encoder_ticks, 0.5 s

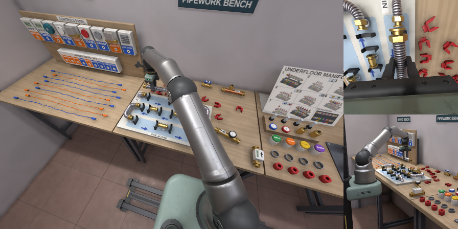R joints -40 61 1 43 -1 76 130, 583 455 137, 0 0 -100, 100 0 0, 25. Torso joints 526. Base. Camera 3 170 708, 57 16 -81, 27 -96 0
1598,2737,2061,2542,2037,2911,3532,25,526,0,0,2048

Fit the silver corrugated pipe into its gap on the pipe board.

1597,2743,2060,2553,2037,2895,3532,0,526,0,0,2048
